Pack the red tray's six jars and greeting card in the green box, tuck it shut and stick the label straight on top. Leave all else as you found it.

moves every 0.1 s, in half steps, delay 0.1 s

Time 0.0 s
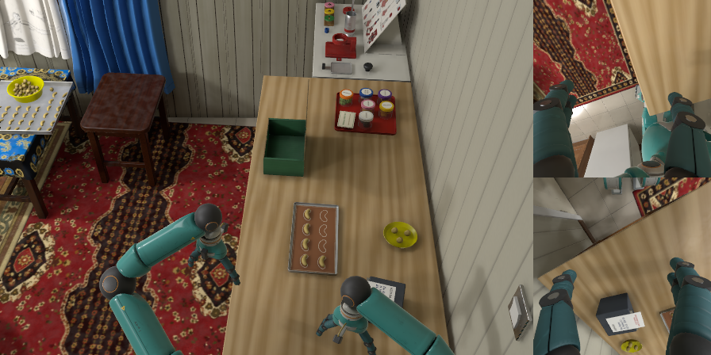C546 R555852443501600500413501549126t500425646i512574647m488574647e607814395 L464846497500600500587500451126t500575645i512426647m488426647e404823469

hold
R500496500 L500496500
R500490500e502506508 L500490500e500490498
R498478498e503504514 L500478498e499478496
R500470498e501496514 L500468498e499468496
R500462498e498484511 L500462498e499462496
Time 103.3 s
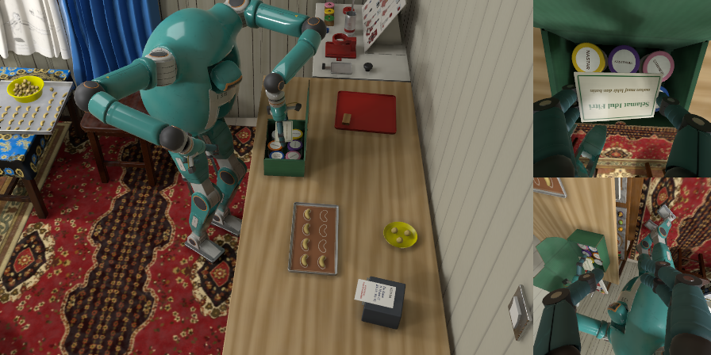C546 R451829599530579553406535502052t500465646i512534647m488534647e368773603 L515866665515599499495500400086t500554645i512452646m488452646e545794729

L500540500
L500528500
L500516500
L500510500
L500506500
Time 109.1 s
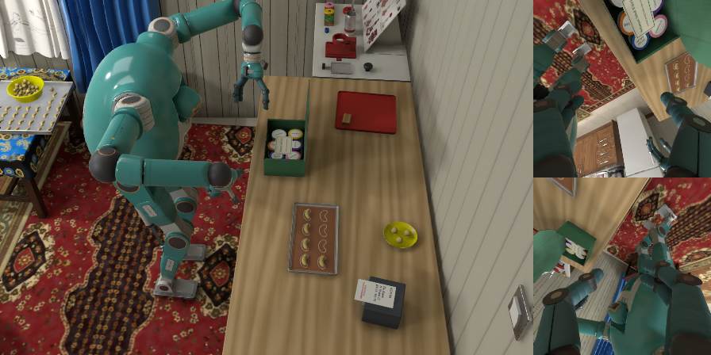C546 R469829566500579561418535454052t500465646i512534647m488534647e396773528 L487823661498593464577479440110t500564645i512437646m488437646e478782755

hold
hold
hold
hold
L502500501t500498500i500501500m500502500
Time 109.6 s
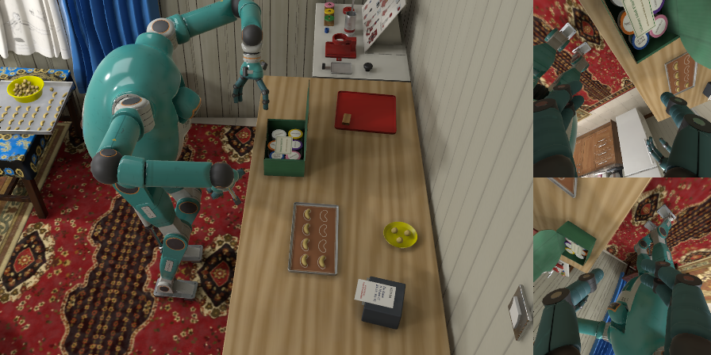C546 R470829566499579561418535454052t500465646i512534647m488534647e396773528 L487823661498593464578479441110t500564645i512437646m488437646e478782755

L518500514495496503500t500489500i500510500m500510500
L537502529487488506500t500487500i500512500m500513500
L566502553476480511500i500512500m500513500
L588502572467474515500t500494500i500512500m500513500
L591504592462470519500t500496500i500512500m500513500
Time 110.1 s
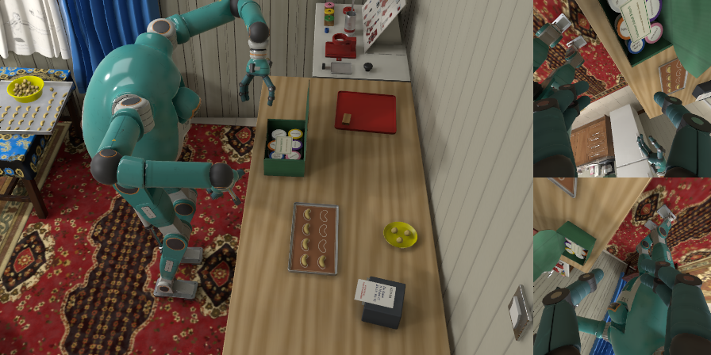C546 R469829566499579561418535454052t500465646i512534647m488534647e396773528 L497823668497588452585477452086t500552645i512449646m488450646e472789768

L581504602461468517500t500496500i500512500m500513500
L562504614461468517500t500494500i500512500m500512500
L547502620462468519500t500492500i500512500m500512500
L541502615460466519500t500491500i500512500m500512500
L547502599457466518500t500491500i500512500m500511500
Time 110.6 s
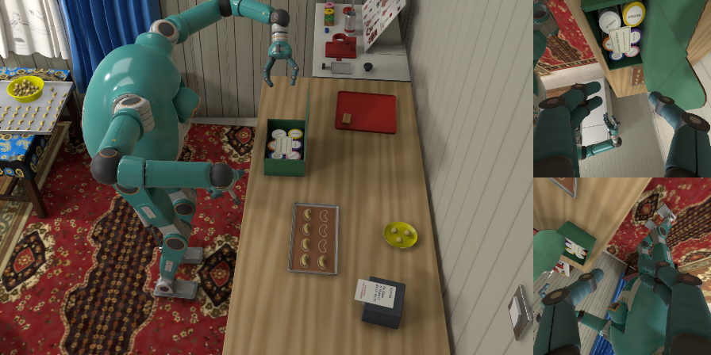C546 R469829566499579561418535454052t500465646i512534647m488534647e396773528 L515823697502564423597482487060t500544645i512466647m488468646e453799788

L574504559459466517500t500488500i500505500m500505500
L599502513462468519500t500488500i500505500m500504500
L591500467469476515500t500488500i500503500
L564500445478482510500t500499500m500502500
L531498446489490505500t500498499i500505499m500505499
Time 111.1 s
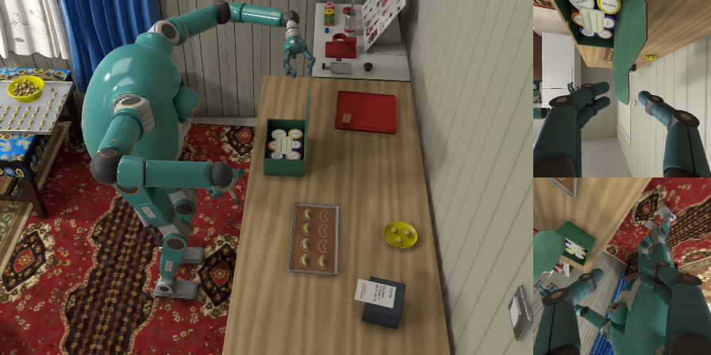C546 R470829566499579561418535454052t500465646i512534647m488534647e396773528 L536822703517537408598498517036t500528646i512476647m488476646e458809783

L508500459t500499500i500501500m500500501
L500500477t500494499i500502499m500502499
Li500501500m500501500
Lt500501500i500499500m500499500
Lt500498500i500501500m500501500
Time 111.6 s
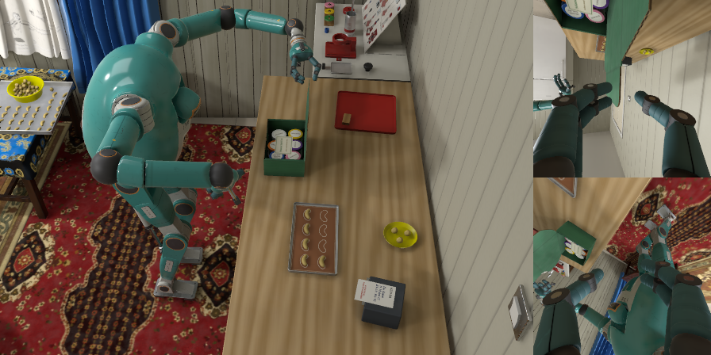C546 R470829566499579561418535454052t500465646i512534647m488534647e396773528 L539822696519534408598500520030t500526645i512478646m488478646e460810781

Lt500499501i500498501m500498501
Lt500497500i500501500m500501500
L499500498i500502500m500502500
L501496489501500502500t500495500i500504500m500504500
L503494479t500499500i500501500m500501500
L501494467501502502500t500496499i500502499m500503499
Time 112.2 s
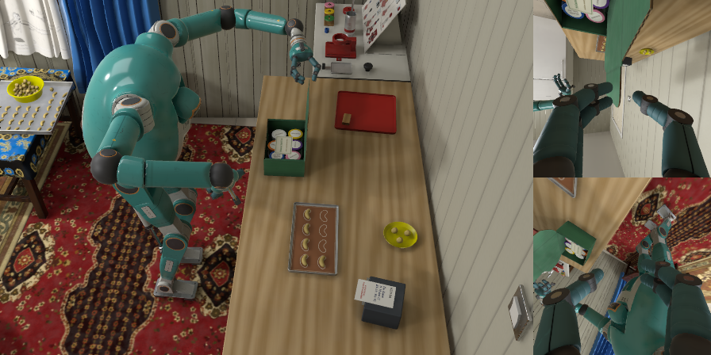C546 R469829566499579561418535454052t500465646i512534647m488534647e396773528 L539822694519534408598501520024t500522645i512480646m488480646e461810780

L499494459t500499500i500501500m500501500
L499494465t500496499i500503499m500503499
L500500475t500499501i500501501m500501501
L499500488t500499500i500501500m500501500
Lt500501501i500500501m500500501
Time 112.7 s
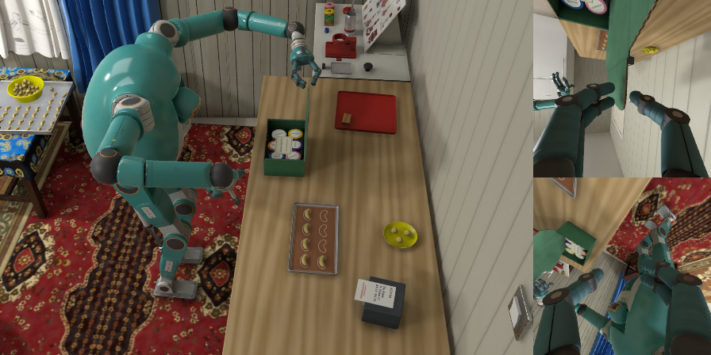C546 R469829566499579561418535454052t500465646i512534647m488534647e396773528 L539821686518535408598501519019t500519645i512482646m488482646e464809777

hold
L500500500
Lt500496500i500504500m500504500
Lt500495500i500505500m500506500
Lt500495500i500505500
Lt500495500i500505500m500506500
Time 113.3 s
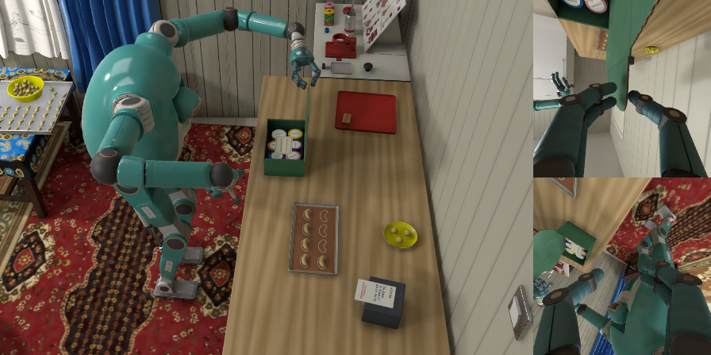C546 R470829566499579561418535454052t500465646i512534647m488534647e396773528 L539821686518535408598501520012t500515645i512486647m488487647e464809777

Lt500495500i500505500m500506500
Lt500495500i500505500m500506500
Lt500495500i500505500m500506500
Lt500499500i500505500m500501500
Lt500495498i500503499m500505498
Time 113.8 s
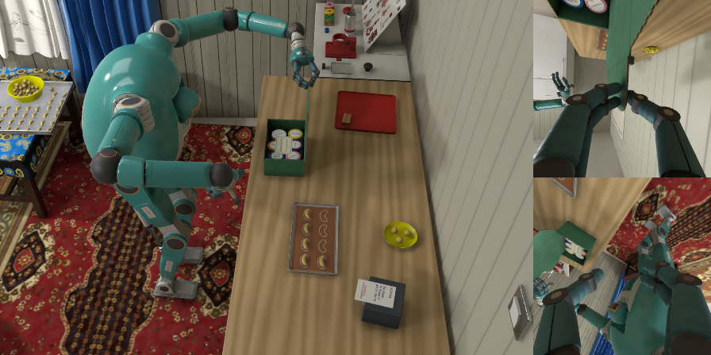C546 R469829566499579561418535454052t500465646i512534647m488534647e396773528 L539821686518535408598501520002t500511646i512493647m488491648e464809777

Lt500486493i500509495m500513494
Lt500477487i500516491m500520490
Lt500475485i500517491m500521489
Lt500475485m500521488
L496500501498500492500m500521489
L490502501497500482500
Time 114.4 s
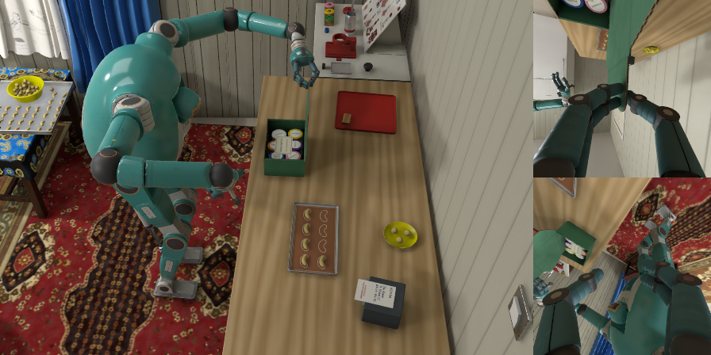C546 R470829566499579561418535454052t500465646i512534647m488534647e396773528 L538821686518535408598501519000t500509645i512495645m488493646e464809777

L480504501497500466500
L473508501497500451500
L471512501498500445500
L471516501497502443500
L473520501499502442500
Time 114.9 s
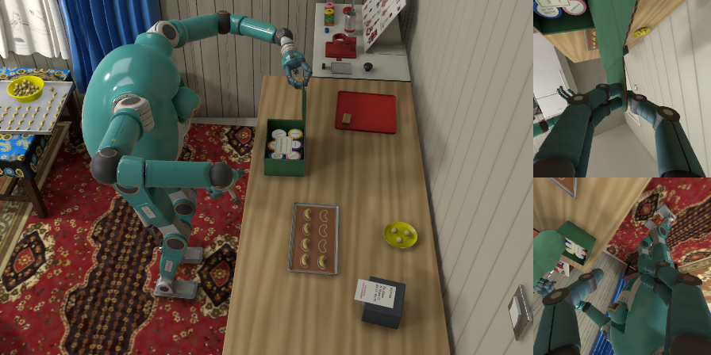C546 R469829566499579561418535454052t500465646i512534647m488534647e396773528 L532822686529521407589459519000t500509645i512494645m488495646e454819784

L475524500499504442500i500518491m500517490
L479528499501506442500
L482530501505508443500
L485532500507508442500m500516492
L487532499508508444500
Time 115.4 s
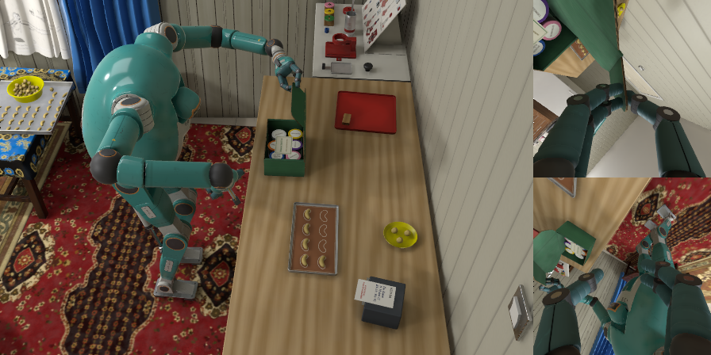C546 R469829566499579561418535454052t500465646i512534647m488534647e396773528 L526826687532506405557419514000t500509645i512494645m488496646e445837782

L489534499512508443500
L491532498514508443500
L494532500514506444500
L498532499514504444500
L499530498514500444500
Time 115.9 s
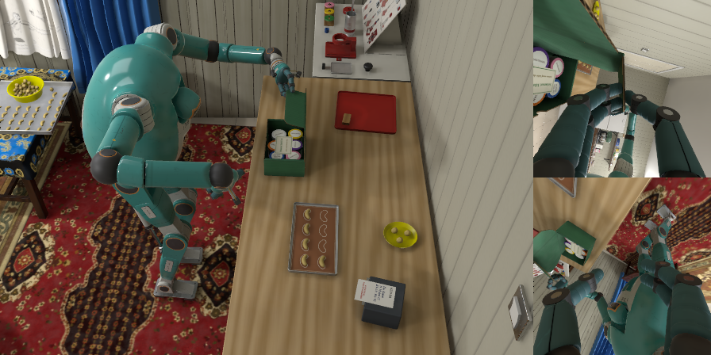C546 R469829566499579561418535454052t500465646i512534647m488534647e396773528 L524832687528500404509400502000t500509645i512494645m488495646e441849775

L501530498514498444500
L503528497514498444500
L505528497514498444500
L507528496514496443500
L509528495512494443500
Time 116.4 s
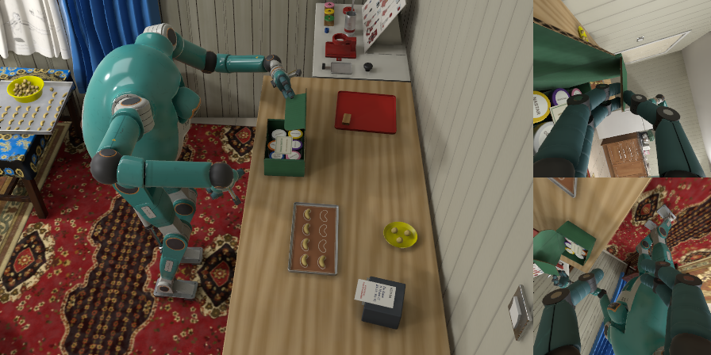C546 R469829566499579561418535454052t500465646i512534647m488534647e396773528 L525839687531497405459410490000t500508644i512493646m488495646e438858768

L511524495510494444500
L512522497509494448500
L512518497506494459500
L508512498505496472500
L503508497
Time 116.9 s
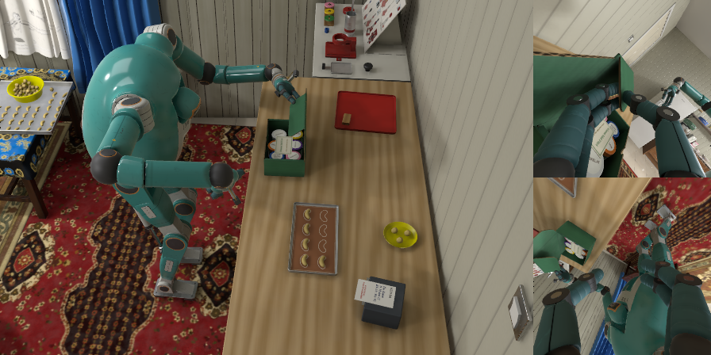C546 R469829566499579561418535454052t500465646i512534647m488534647e396773528 L527843687533489406427434482000t500508644i512492646m488495646e436864759

L501504498501500496500t500477487i500520490m500517491
hold
hold
R515500508500502500500 L499496498499500513500t500482491i500516493m500514493
R532498520499506498500 L498492499499502525500t500494497i500506498m500505498
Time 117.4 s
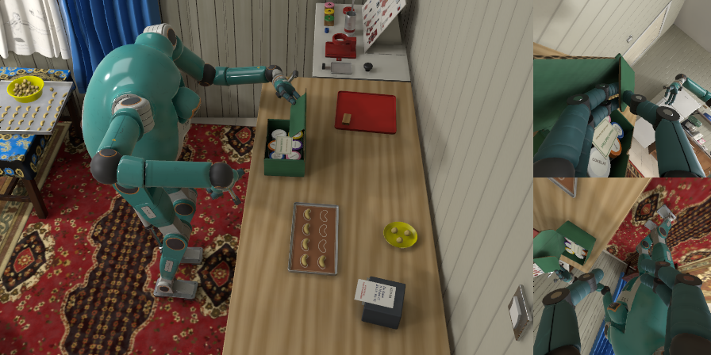C546 R470829567500579561418535454052t500465646i512534647m488534647e397773528 L527843687533490406428433482000t500508644i512492646m488495646e436864759

R557496534501510496500 L498484499495506543500t500501500i500499500m500499500
R577494548501512496500 L497478497493508558500t500502500i500498500m500498500
R587494555501514496500 L499474498489508565500t500503500i500497500m500497500
R590494557503514495500 L503476503487506566500t500503500i500496500m500496500
R590494557502516493500 L504478515487504559500t500513500i500488500m500485500
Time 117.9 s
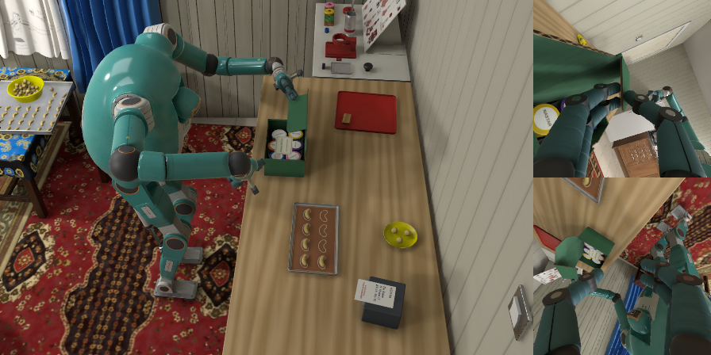C546 R490828579509578561415538464052t500465646i512534647m488534647e413771529 L527838687530498405468405492005t500513645i512489647m488492647e441855768

R590492557500516494500 L506478531490504548500t500524500i500480500m500478500
R588492557500516494500e571488524 L514476552493500535500t500530499i500479500m500477500
R588492557500516494500 L523468564496496524500t500522499
R590492557502516493500 L541456568501494520500t500505500
R590494557502516493500 L554450564508490521500t500495501
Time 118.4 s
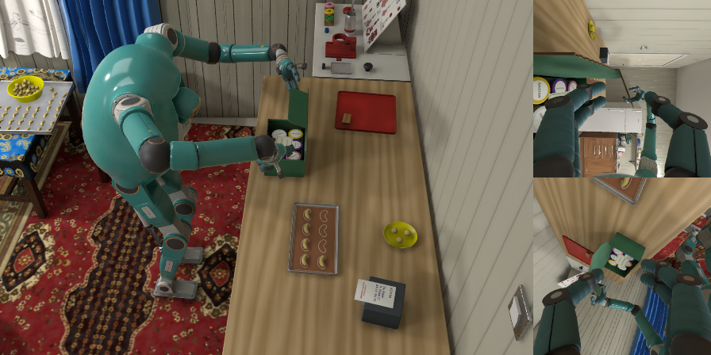C546 R515825594522577560413543477052t500465646i512534647m488534647e432769537 L532830700531503405500400497058t500542644i512467647m488468647e444845777

R590498557500516494500e567492542 L552464548513480532500
R587498555500518494500e563478551 L543490528519472547500m500499500
R575502548502516493500e555476551 L537504515521468554500
R562510537500514494500e545482546 L536510511521466556500
R556522531500514494500e541488543 L538518509521464556500
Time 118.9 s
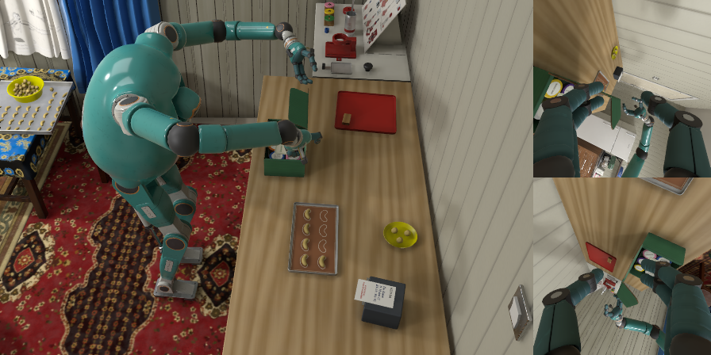C546 R536826608534575557413547490052t500465646i512534647m488534647e448765549 L544828708544534417542410486052t500535646i512466647m488466647e451822785

R553524529500514494500e538492542 L540518510521464556500
R548526526500514494500e536496540 L542516509521466556500
R544532523500514494500e533500537 L540516510520466553500
R536524517501512496500e524502529 L531508506517474541500
R522518513501508498500e518502520 L518510504512482528500
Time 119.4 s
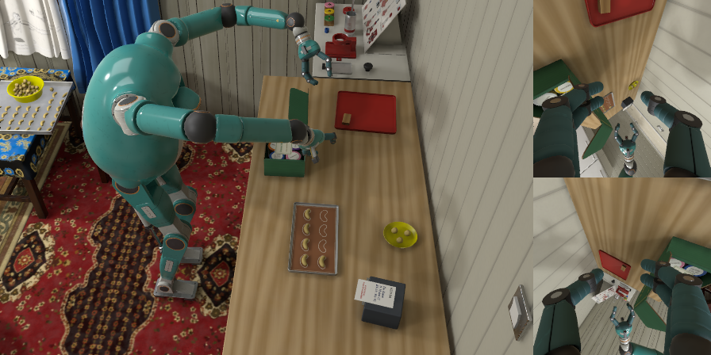C546 R549833614544573553414551500052t500465646i512534647m488534647e458765559 L555833711541568440581443490052t500535646i512466647m488466647e464805778

R510506508 L509504502506490515500
R502500501499502498500
hold
hold
L499502498
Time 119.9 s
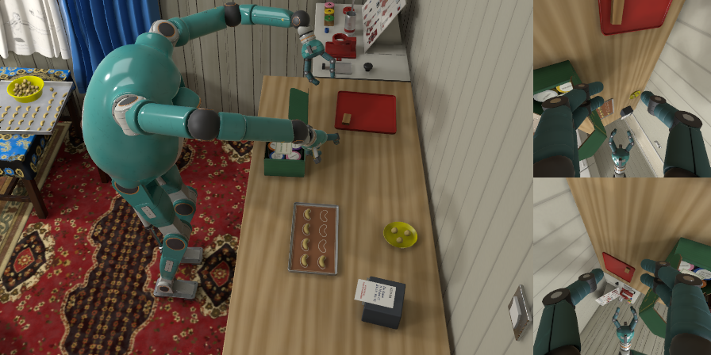C546 R550834615546572552415552502052t500465646i512534647m488534647e458764561 L556833711539572443585448493052t500535646i512466647m488466647e466803776

hold
hold
hold
R492506502 L494504500
R482512503 L485512498499502498500
R469518502 L472520495
